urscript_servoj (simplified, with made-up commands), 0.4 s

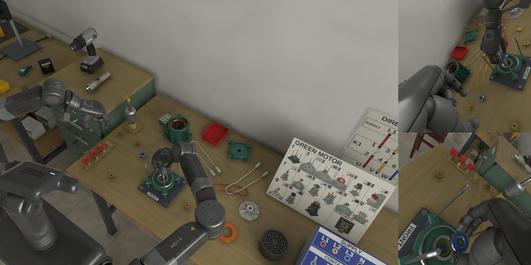R joints 93 18 -96 73 117 -54 -45, 524 40 128, 0 2 -100, 0 100 2, 28, tips 14 19 125, 24 62 125, 6 62 125, -10 42 58, -22 41 52. L joints 126 69 -92 114 104 -75 14, 420 254 350, 0 0 -100, -82 57 0, 24, tips 16 -19 124, 15 -75 125, 6 -43 74, -10 -40 66, -22 -39 59. Torso joints 262. Base. Camera -37 -466 1225, 57 34 -75, 56 -83 5
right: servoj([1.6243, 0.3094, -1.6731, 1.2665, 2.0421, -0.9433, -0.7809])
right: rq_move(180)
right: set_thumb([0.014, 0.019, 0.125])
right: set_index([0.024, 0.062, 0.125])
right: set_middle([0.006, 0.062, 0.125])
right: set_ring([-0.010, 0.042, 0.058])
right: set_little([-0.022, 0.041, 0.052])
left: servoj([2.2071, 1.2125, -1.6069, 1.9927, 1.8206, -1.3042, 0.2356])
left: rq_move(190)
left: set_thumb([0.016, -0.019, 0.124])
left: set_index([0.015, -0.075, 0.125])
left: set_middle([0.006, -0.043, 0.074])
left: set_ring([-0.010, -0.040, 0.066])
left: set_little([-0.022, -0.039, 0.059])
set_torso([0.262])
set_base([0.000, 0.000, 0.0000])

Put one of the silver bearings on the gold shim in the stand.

right: servoj([1.6184, 0.3137, -1.6740, 1.2715, 2.0376, -0.9390, -0.7818])
right: rq_move(218)
right: set_thumb([0.016, 0.029, 0.123])
right: set_index([0.022, 0.057, 0.124])
right: set_middle([0.006, 0.058, 0.123])
right: set_ring([-0.011, 0.042, 0.058])
right: set_little([-0.021, 0.041, 0.052])
left: rq_move(191)
left: set_thumb([0.015, -0.019, 0.124])
left: set_index([0.015, -0.074, 0.125])
left: set_little([-0.021, -0.039, 0.059])
set_base([0.000, 0.000, -0.0001])
